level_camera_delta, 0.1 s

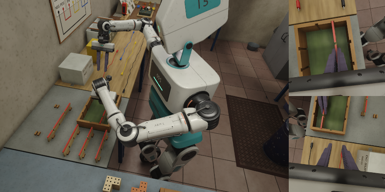R -203 712 969, -5 94 -33, -99 0 15, 34. L -144 838 772, 6 94 35, 99 0 -16, 5. Base. Camera 1733, 6 69 72, 100 -9 0

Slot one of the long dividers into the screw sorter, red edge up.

R500500500 L500500500500500500517 B500500500
